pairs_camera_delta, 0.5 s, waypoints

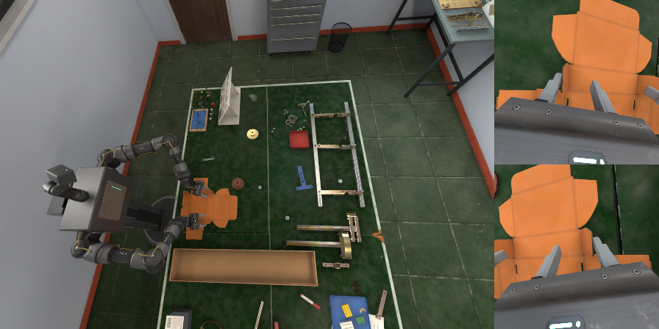R -315 412 1519, 58 14 80, 10 97 -24, 61. L -309 221 1594, 57 47 67, -16 86 -48, 55. Base. Camera 1584, -10 -37 -93

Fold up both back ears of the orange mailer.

R: position x=+3 y=-33 z=+22 rotation rx=+12.6 ry=-2.7 rz=-6.6 grip=-31 | L: position x=+0 y=+38 z=-7 rotation rx=-12.4 ry=+1.6 rz=+6.9 grip=-24 | base forward=+0 left=+0 turn_left=+0.0
